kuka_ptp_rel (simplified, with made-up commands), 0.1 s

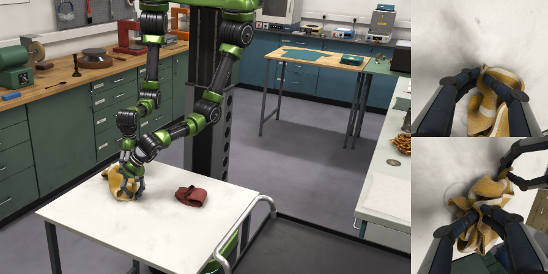R joints -19 9 92 0 -110 -1, 550 -59 184, 49 18 -85, 80 29 52, 6, tips 0 -13 147, 12 10 148, -12 11 149. L joints -13 22 66 25 -56 138, 636 52 143, 0 1 -100, 68 -73 0, 4, tips 0 14 145, 12 -5 148, -12 -8 147. Torso joints 740. Base. Camera 1760 935 1045, -82 -41 -41, -47 88 4

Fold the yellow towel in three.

R: GRIP(0.0)
R: SET_index({index_x 0.0, index_y -1.6, index_z 0.4})
L: PTP_REL {A1 -0.01, A2 0.04, A3 -0.18, A4 0.03, A5 0.14, A6 -0.06}
L: GRIP(0.0)
L: SET_thumb({thumb_x 0.0, thumb_y -7.3, thumb_z -6.2})
L: SET_index({index_x 0.0, index_y 6.5, index_z -4.2})
L: SET_middle({middle_x 0.0, middle_y 6.7, middle_z -4.3})
